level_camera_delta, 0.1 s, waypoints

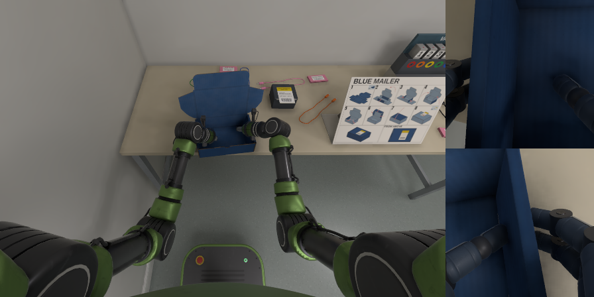R 122 736 576, -2 77 63, 100 0 4, 14, tips 0 -17 139, 12 14 145, -12 15 145. L -100 749 525, -23 85 47, 97 21 10, 59, tips 0 39 145, 12 -38 146, -12 -38 146. Base. Head 0 58. Camera 1577, 0 85 53, 100 0 0

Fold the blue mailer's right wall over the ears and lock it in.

R500503503498500500486t500521492i500480491m500479491 L499508501499500501504t500503501i500501500m500500500 B501500500 E499500
